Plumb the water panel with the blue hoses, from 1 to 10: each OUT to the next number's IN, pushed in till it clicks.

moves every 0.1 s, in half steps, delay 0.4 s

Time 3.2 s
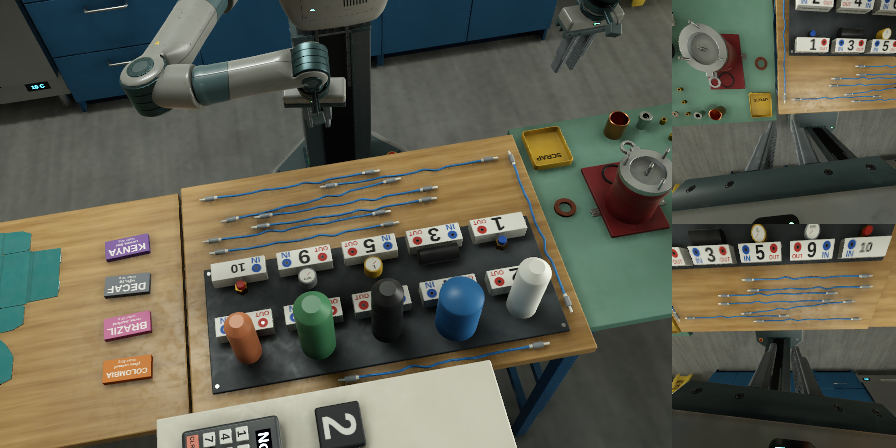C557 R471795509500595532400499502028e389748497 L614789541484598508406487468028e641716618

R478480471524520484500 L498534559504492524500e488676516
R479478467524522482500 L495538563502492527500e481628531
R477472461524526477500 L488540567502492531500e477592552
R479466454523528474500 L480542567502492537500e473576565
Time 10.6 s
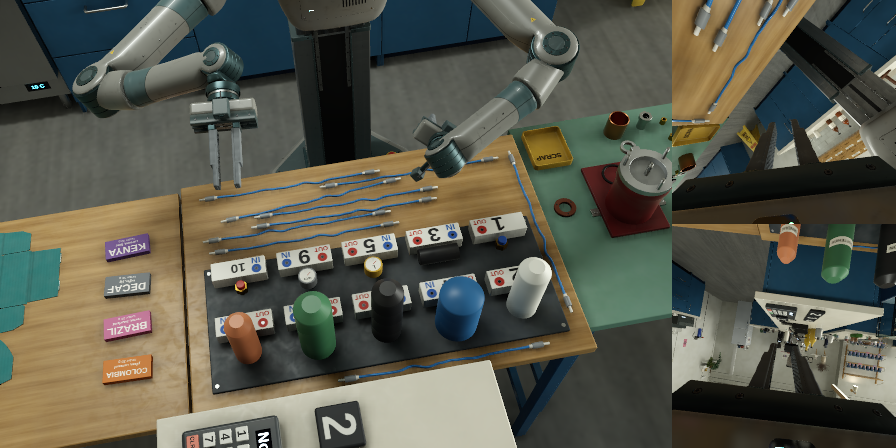C557 R430767444506529404600499506028e349779524 L543830535506555583417456535028e601770533

R472616524531540484500e518502486 L458552446474528498500e417494464
R474618525531540484500e514490485 L458552446475528500500
R477618526529542484500e511482482 L456550449477530501500
R478620528528542483500e511476482 L454550448478530503500
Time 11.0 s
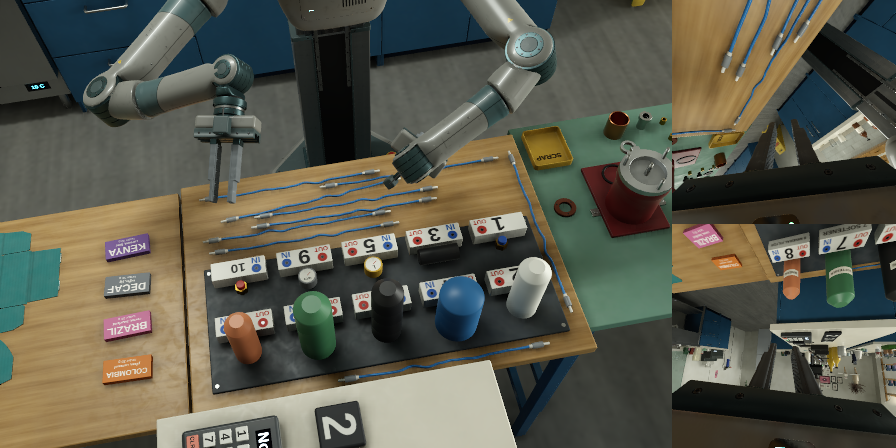C557 R424785447491545411598489484028e353785523 L536838527522564574423465553028e586761522

R481622531528542483500e512472479 L454548450478530503500
R481622533527542485500e516474478 L454548450478530503500
R483620539527544485500e519472475 L452546450480530504500
R486618540525544486500e523472474 L452544450480530504500
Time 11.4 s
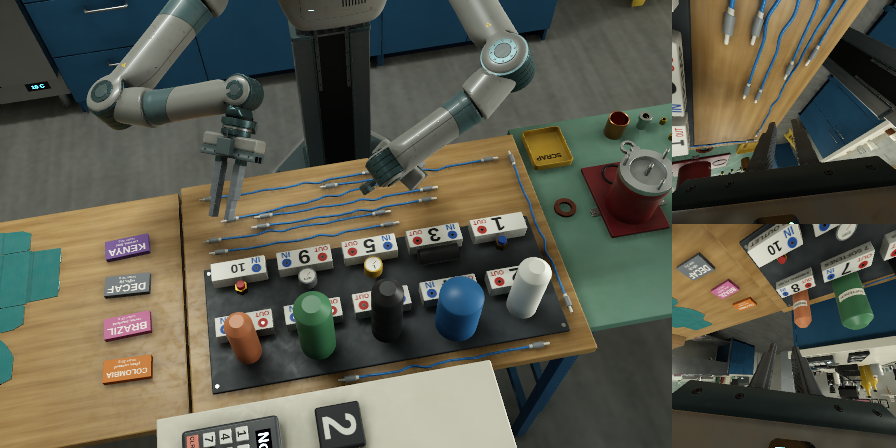C557 R420804450477560423591484461028e355784521 L529846518533573560432474569028e573760517

R487616544525546486500e527474472 L452542450480530504500
R490616547524546488500e529484474 L451540451481530506500
R489614552522548489500e532510481 L449538451481530506500
R494612554522548491500e532534490 L449536451483530506500e444526495
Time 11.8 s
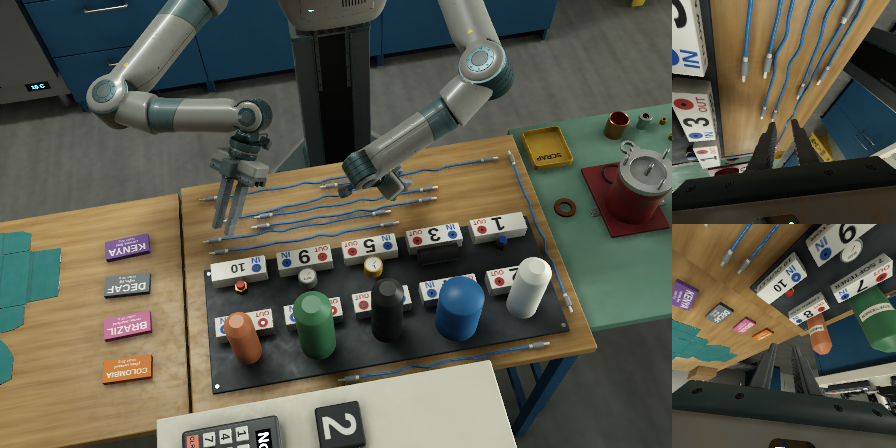C557 R416824455467572439578484439028e357780518 L522854510540579546445481581028e562762514

R496608558520546491500e530552497 L447534454482532504500e445528499
R498602559519546494500e530558501 L448530456484530503500e445524499
R499590557517542494500e527554504 L452526461484528503500
R499576551513536496500 L458520467487524504500
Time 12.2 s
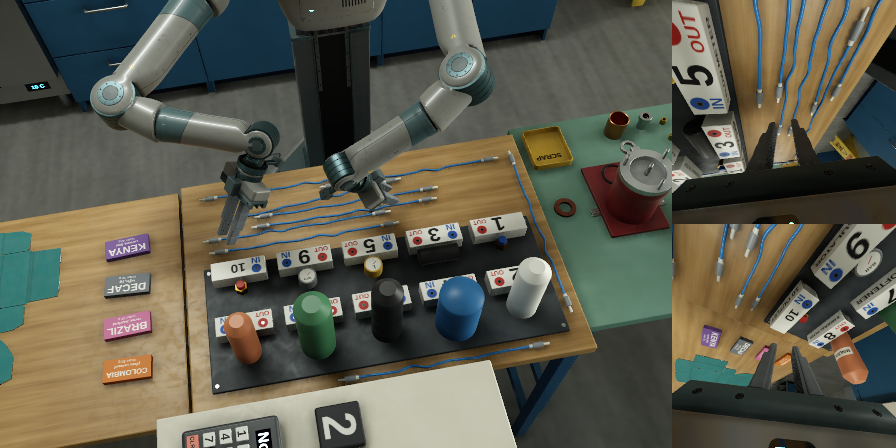C557 R414843461460582459558488420028e361778514 L513861501544584531459488591028e552765513

R503560541510528497500 L467516475490520503500
R502544533508522498500 L476510483492514502500
R502526520
hold
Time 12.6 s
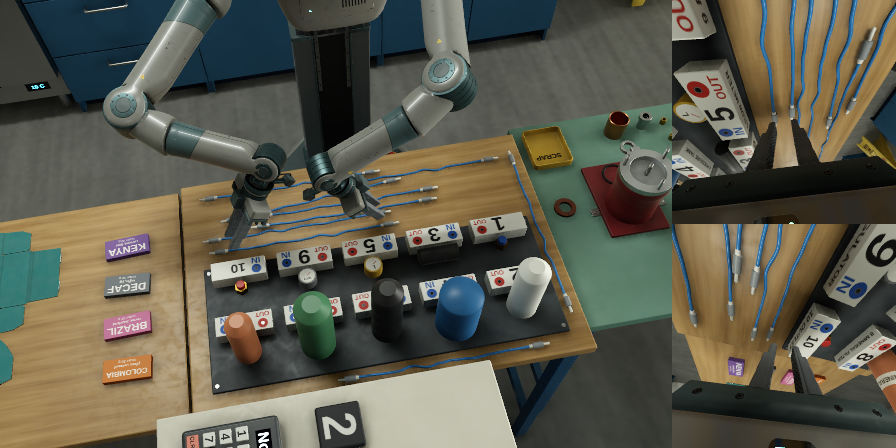C557 R414860470455587479536496407028e366786514 L505866494547587516475495597028e543768513

R502502506 L500500500498502501500
hold
hold
L501498502
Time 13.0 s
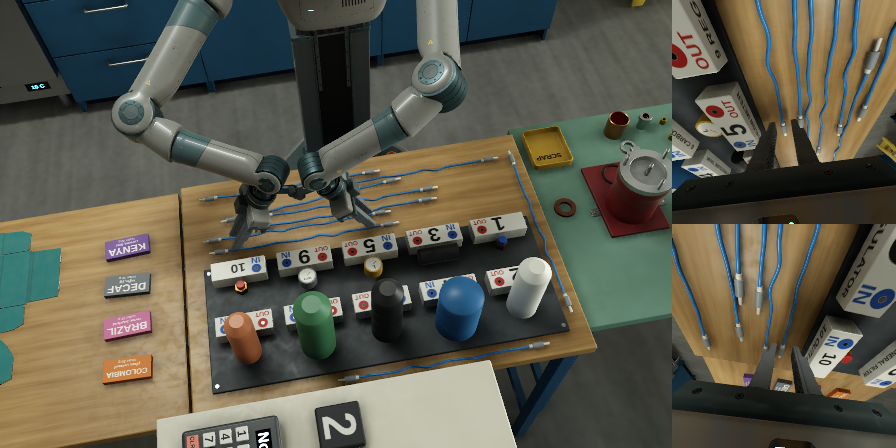C557 R414868475454588489522500403028e368791515 L500869490547588508484499599028e539769513

hold
hold
hold
hold
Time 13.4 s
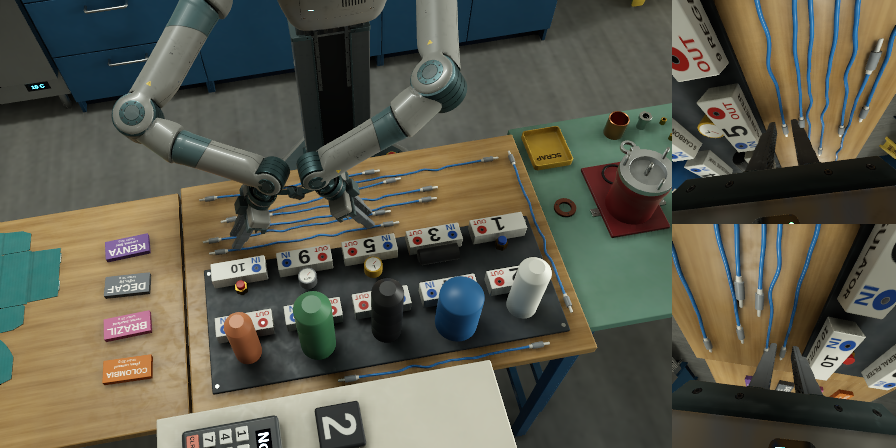C557 R414869476455589490522500402028e368792515 L500869490546588507485500599028e539769513

R503496501 L503498501
L504496501
hold
hold
R503498503
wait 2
R477514495496504514495 L528516508503500489495
R454530488494506527500 L552534511505498475500
R439542486492508534500 L569544513506498467500
R439540486492508534500 L569542513506498467500
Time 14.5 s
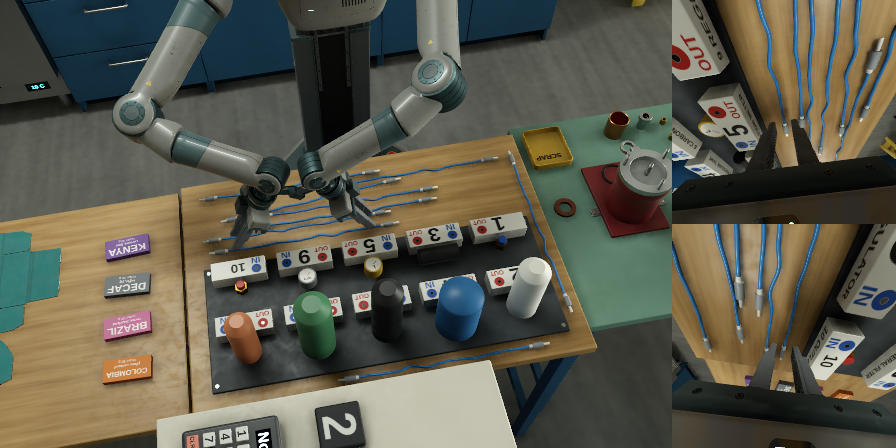C557 R414869476455589490522500402028e368792515 L500869490546588507485500599028e539769513

R458530493493506525500 L548532512503498476500
R476520497 L528522508
L512512505500500494500
R499504503
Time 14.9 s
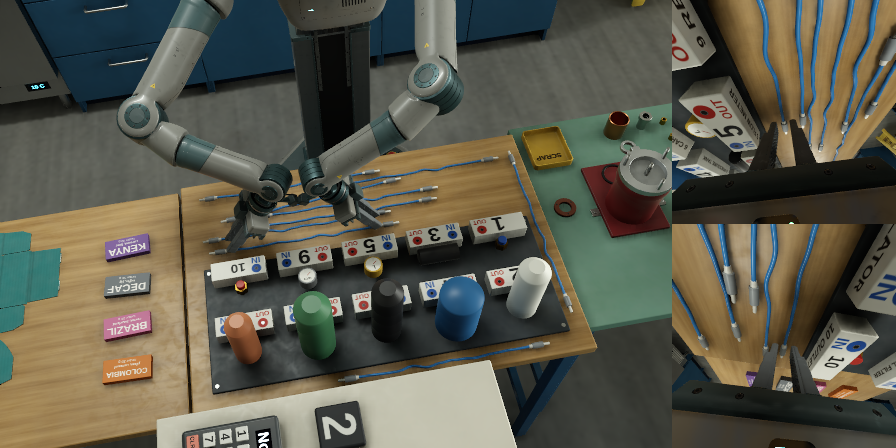C557 R409873474445583490519500402023e371794514 L506873491555583509484500599023e537773514

R501500502500500500500
R501500502500500500477 L503502503500500500477
hold
hold
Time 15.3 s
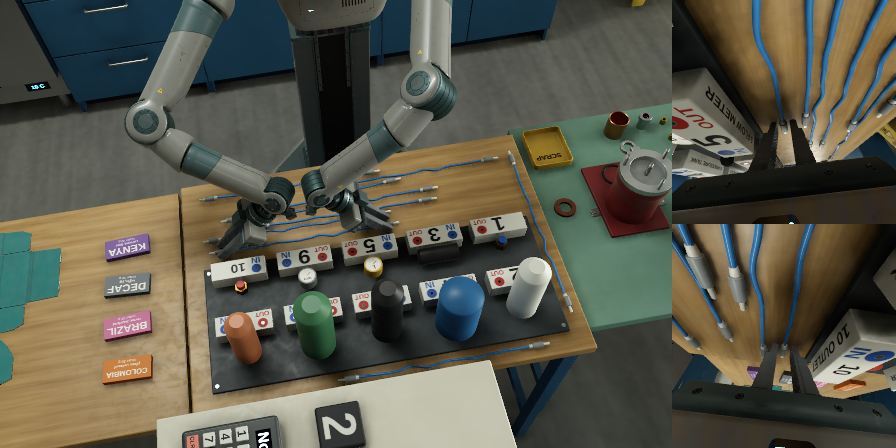C557 R403877473436576489516500401023e373797514 L512877492563577511483500599023e534778515

hold
hold
hold
Re503486491
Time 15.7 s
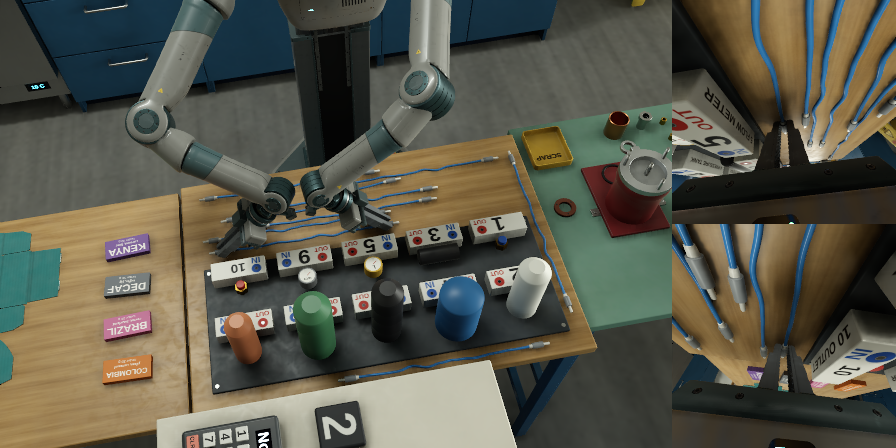C557 R403877473436576489516500401012e374797514 L512877492564576511483500599012e533778515

Re508468479
Re511450469
Re516442465
Re520438464
Re524436465
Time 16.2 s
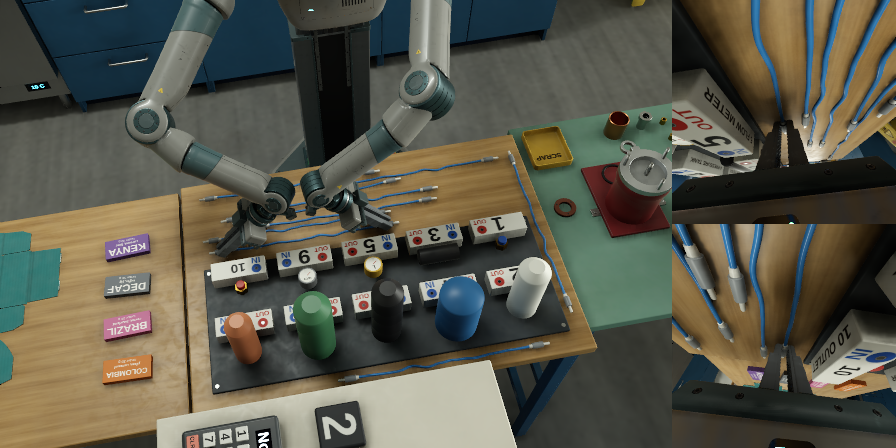C557 R403877473436576489516500401011e374796514 L512877492564576511483500599011e533778515

Re527436466
Re531436467
Re539432464
Re543432465
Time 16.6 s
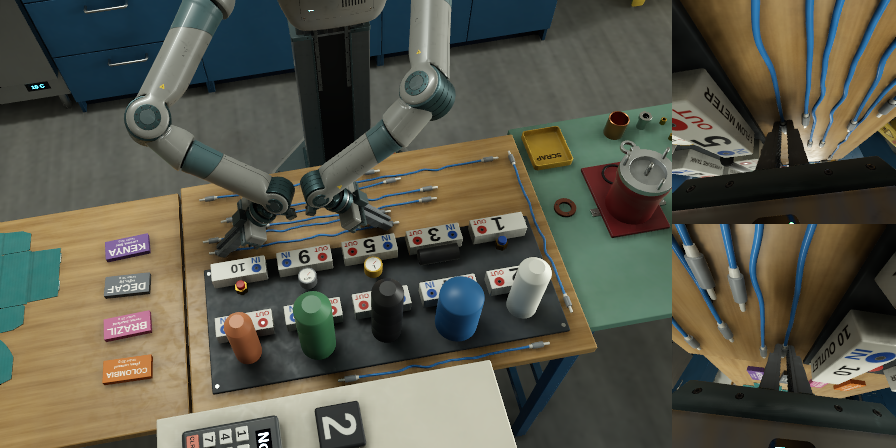C557 R403877473436576489517500401011e376788509 L512877492564576511483500599011e533778515

Re545438469
Re548440472
R504498505501502497500e548438474 L503496503
R509490510506504492500e534442481 L506482506499498503500
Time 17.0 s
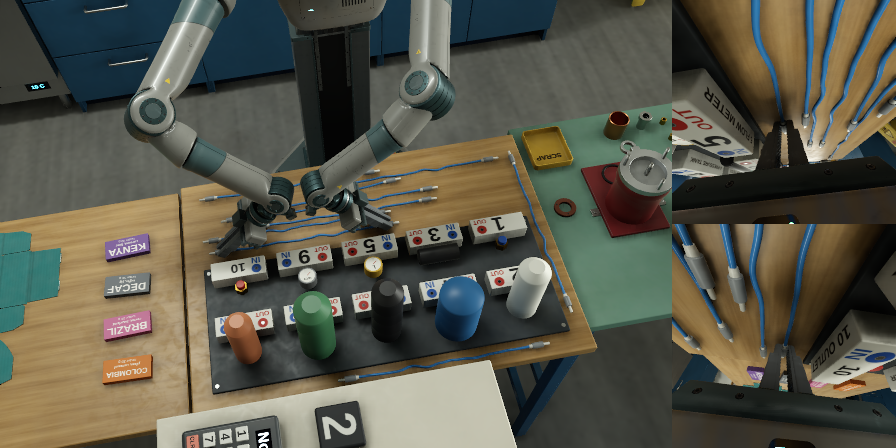C557 R403877473436576489517500401011e380778503 L512877492564576511483500599011e533778515

R520478517512508486500e506450492 L510466511496496506500
R531460526520514477500e482454502 L516448518489492510500e555448487
R543448535524516471500 L522440522483488514500e574438489
R554440544529518466500 L526440523482486516500e582436493
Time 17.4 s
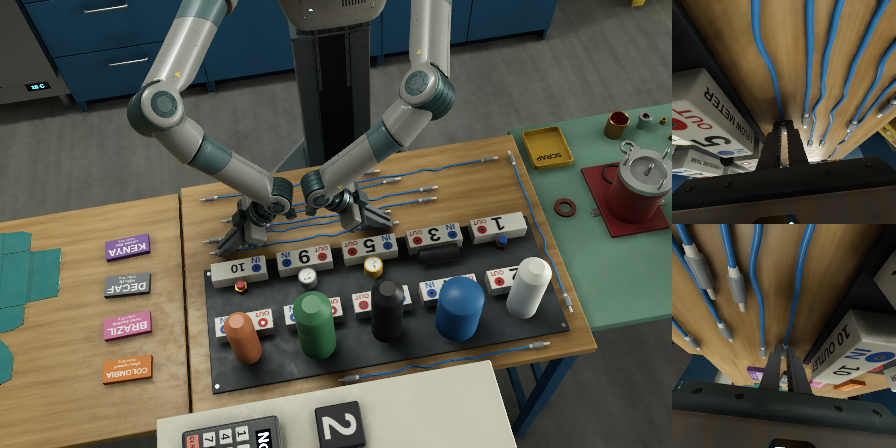C557 R403877473437577490516500401011e387767499 L512877492564576511483500599011e533778515

R561438547531518465500 L530444522480484517500
R566436548530520463500 L531448517480484517500
R568438549532518462500 L534450514478482517500
R573438550532518462500 L535452512478484517500
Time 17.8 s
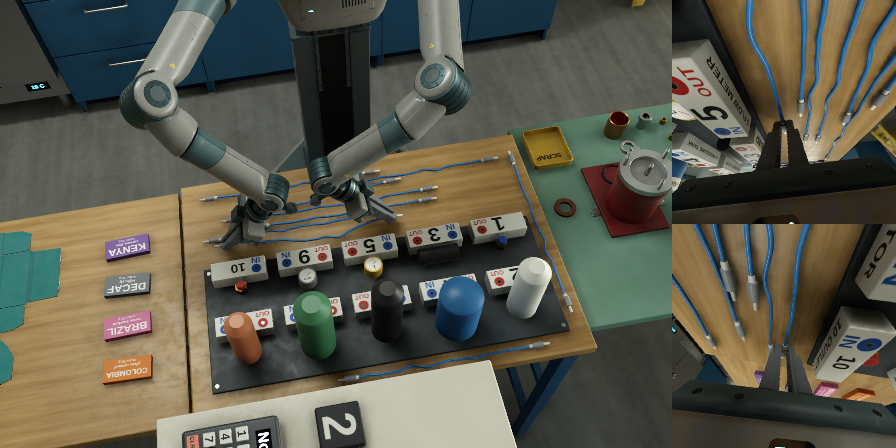C557 R408872477446584502510509401011e386759498 L515870494559580508479505598011e541771513

R575440551532518462500 L537452511480484517500
R581444550530518463500 L538454509480484517500
R584448545529518461500 L540458508480484517500
R589452541529518459500 L541460504480486517500
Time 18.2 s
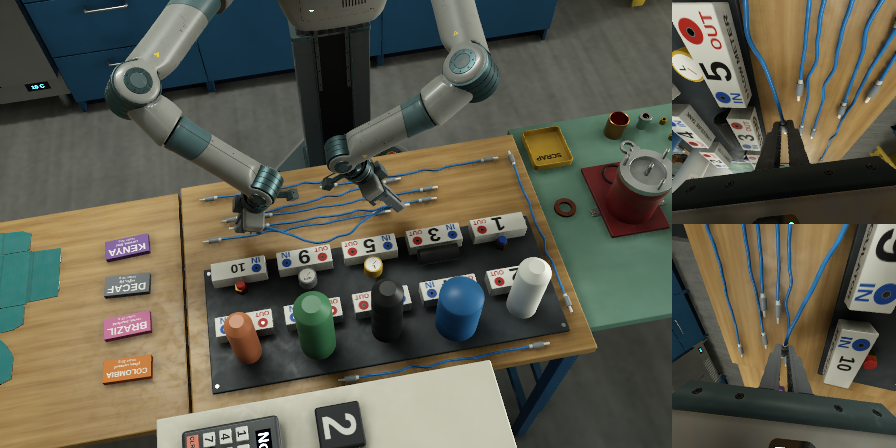C557 R418862484465591521503524403011e378754501 L520862496550586503470514594012e555762513

R591454536527518460500 L542462501482486516500
R594458531526518458500 L546464498482486516500
R598462525524518459500 L545466496482486516500
R600466518522520457500 L547468495482486516500
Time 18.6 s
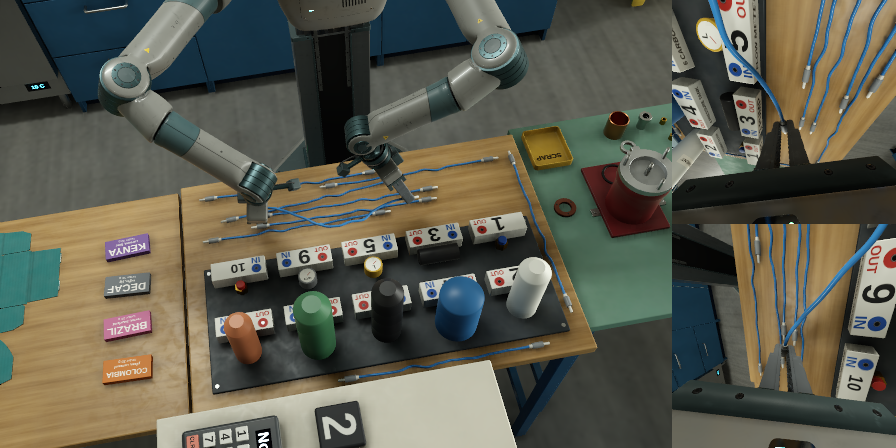C557 R431854491487591538501539408011e373753503 L526855497542591497460521589012e569755516

R605468512519522456500 L548470493482486516500e574476539
R609472505518524457500 L549472490482486516500e575482543
R611476498515524455500 L549474488484486516500e571484544
R613480491511524456500e515550500 L550476486484488516500
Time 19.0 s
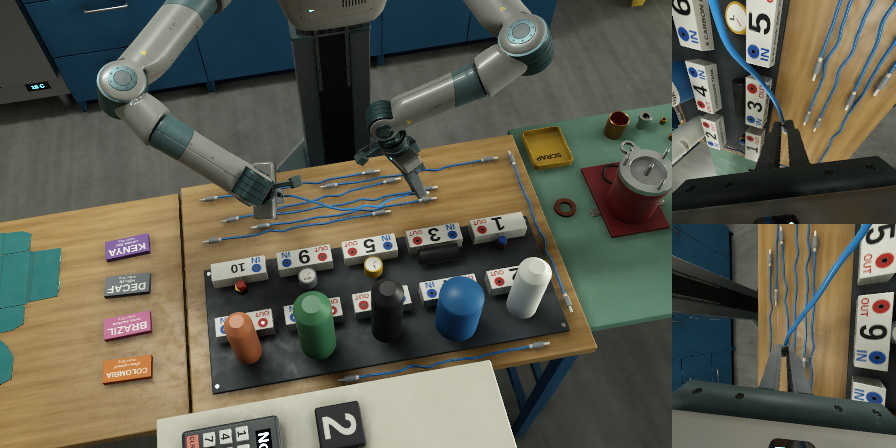C557 R446848496512585551502551414011e371757504 L533849497534594491451526584012e583750521

R615484484509526455500 L551476483482488516500
R617488479505528456500 L551478482482486514500
R620496474503532457500 L553482481482486514500
R620500470499534458500 L554484478482486516500
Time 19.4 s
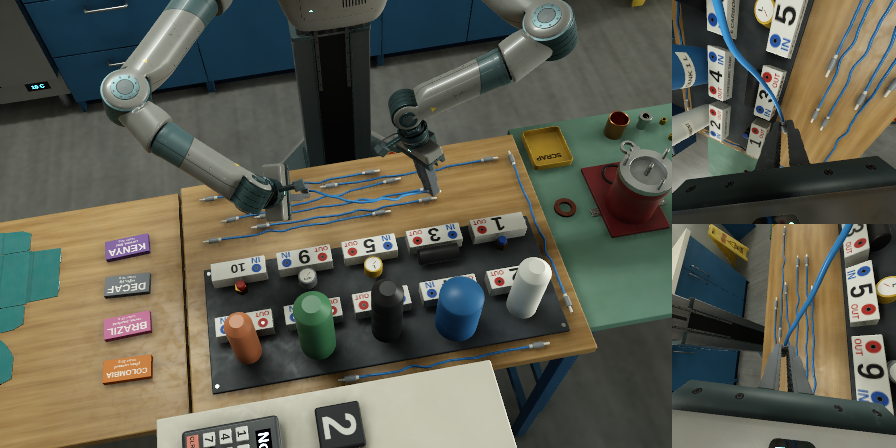C557 R463844496538574555505558419011e371764505 L540845495526595484443528577012e595747527

R622504467496536461500 L555484476480486517500
R623506465492536463500 L557486473480486517500
R624508467489538466500 L558488471480486517500
R624512467486540469500 L557490469480486517500
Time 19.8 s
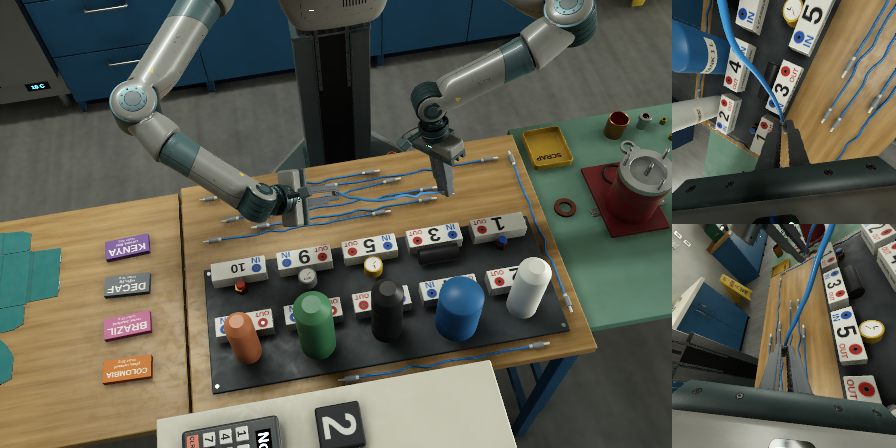C557 R482842492562561550507559420011e373773505 L548842491519595477435530570012e607745535

R622514469483542474500 L559492466481484519500
R622514473480544477500 L562494463479484519500
R618514481477546482500 L563496461479482519500
R616510490477546486500 L564498458477482520500
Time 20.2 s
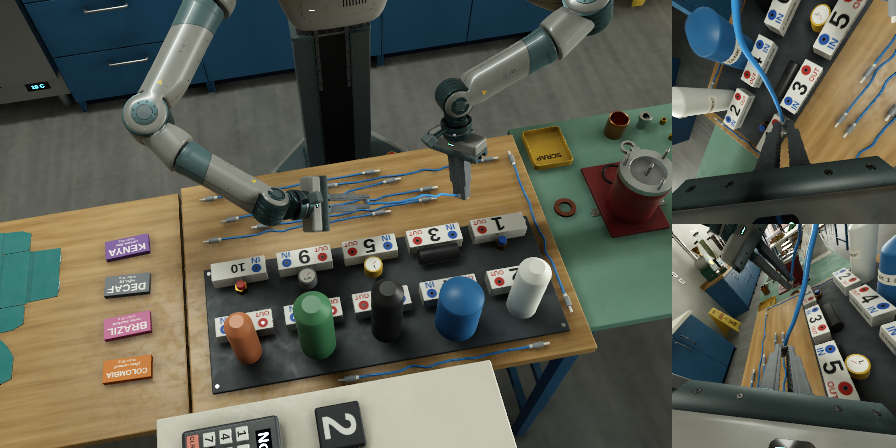C557 R501843486581548534502555417011e377784507 L557840486512594468427530561012e617747545

R609504501476544491500 L564500458477482520500
R597498509478542497500e613406434 L562502459477484520500
R584498513480540502500e636388433 L559504460479484519500
R573502512482540510500e659376440 L560504458477482520500
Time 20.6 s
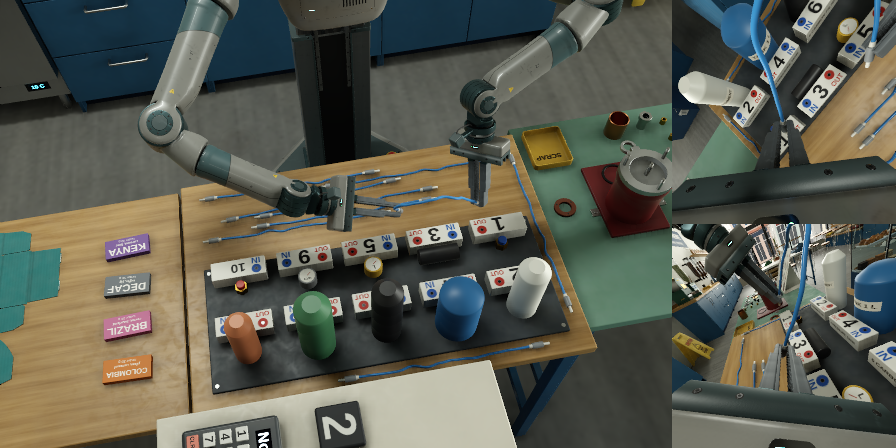C557 R520846481591540509488547412011e383792507 L567840480506591459418528551012e626750555

R566506508481540519500e676394458 L561506455476480523500
R563508505483542524500e675412475 L561508453474480523500
R559510502485542530500e672436493 L559510454474480525500
R561510499486540534500e668452507 L555510455476480523500
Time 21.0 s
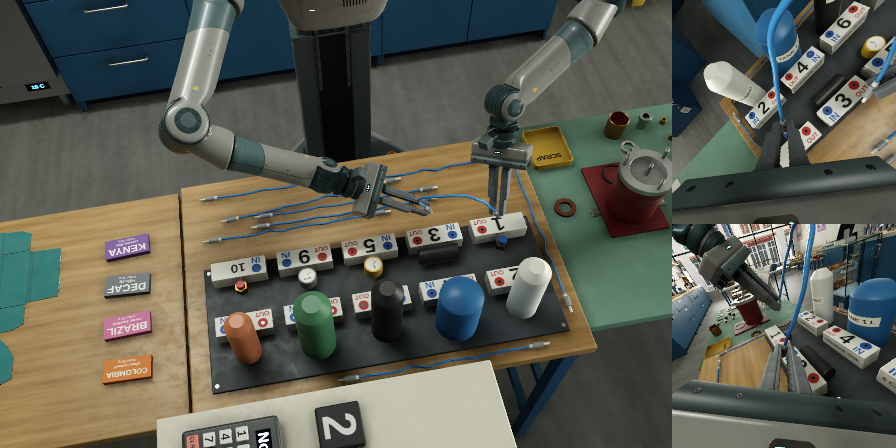C557 R537846482591537483469537413011e398781498 L577841473500586449411523540012e632754564

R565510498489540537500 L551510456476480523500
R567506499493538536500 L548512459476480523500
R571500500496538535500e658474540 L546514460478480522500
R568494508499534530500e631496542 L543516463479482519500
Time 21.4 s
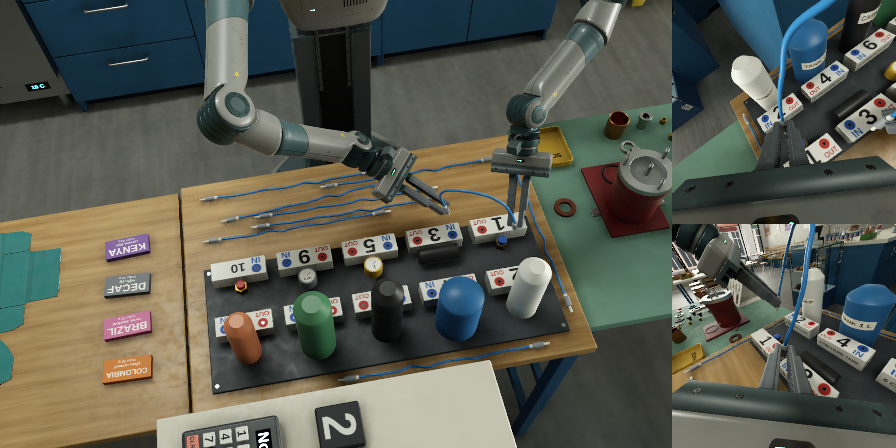C557 R548848482580546461446525419012e425767493 L586842465495579438405515527012e636759571

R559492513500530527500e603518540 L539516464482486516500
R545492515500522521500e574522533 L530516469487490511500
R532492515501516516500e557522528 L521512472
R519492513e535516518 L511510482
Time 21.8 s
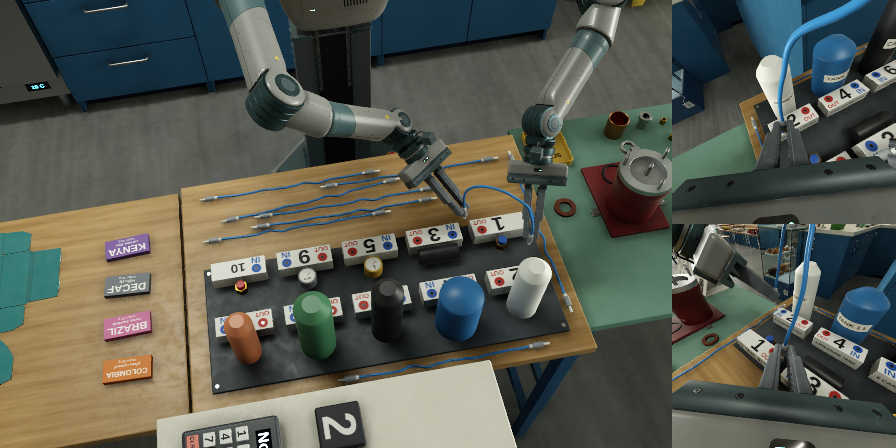C557 R559849481560557444427509432012e451760496 L594845458493570429401506515012e637766576

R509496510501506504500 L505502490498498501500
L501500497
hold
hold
